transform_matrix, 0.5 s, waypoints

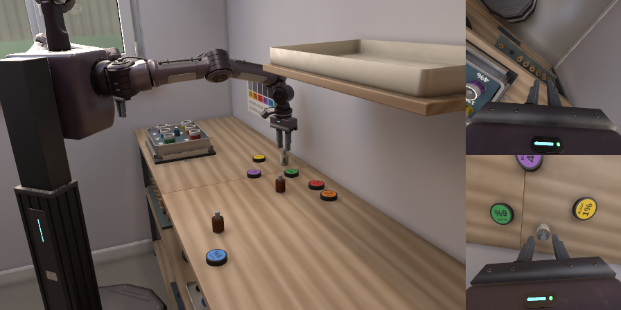R 498 -622 77, 0 0 -100, 55 84 -1, 36. L 585 219 148, 0 0 -100, 24 97 0, 15. Base. Camera -958 -1041 587, 86 38 -33, 39 -92 -6
right matrix: -0.836 0.549 -0.004 0.498 0.549 0.836 -0.004 -0.622 0.001 -0.006 -1.000 0.077; gripper: 0.036
left matrix: -0.970 0.241 0.005 0.585 0.241 0.970 -0.001 0.219 -0.005 0.000 -1.000 0.148; gripper: 0.015
base: 0.000 0.000 0.000

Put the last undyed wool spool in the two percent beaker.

right matrix: -0.841 0.540 -0.006 0.498 0.540 0.841 -0.003 -0.621 0.004 -0.005 -1.000 0.066
left matrix: -0.970 0.241 -0.002 0.585 0.241 0.970 0.000 0.220 0.002 0.000 -1.000 0.148
